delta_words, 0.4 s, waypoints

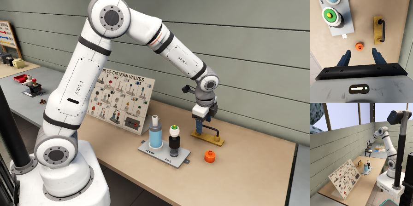R 185 497 714, 8 98 20, 61 -21 76, 66. Base. Camera 679, -1 48 88, 100 3 0

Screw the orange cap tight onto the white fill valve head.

R right 40 down 50 near 10 tipnear 9 ccw 41 tipright 3 B500500500
